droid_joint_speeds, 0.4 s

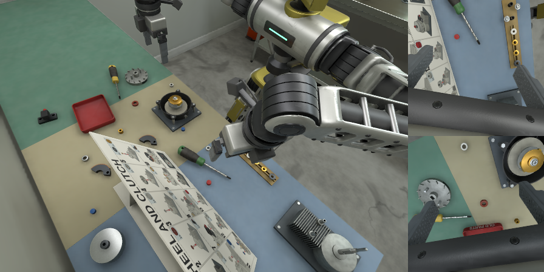R joints 119 52 -103 104 -70 95 -128, 419 -230 197, 0 0 -100, 0 100 0, 110. L joints 117 52 -101 91 -59 94 -67, 445 227 220, -8 -25 -96, -95 31 0, 110. Torso joints 385. Base. Camera 646 352 594, -35 -44 -83, -82 56 5

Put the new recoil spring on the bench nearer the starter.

[0.00, 0.00, 0.00, 0.00, 0.00, 0.00, 0.00, 0.00, 0.04, 0.31, -0.13, -0.09, -0.01, -0.13, 0.28, 0.00, -0.001, 0.000, 0.000, 0.000]
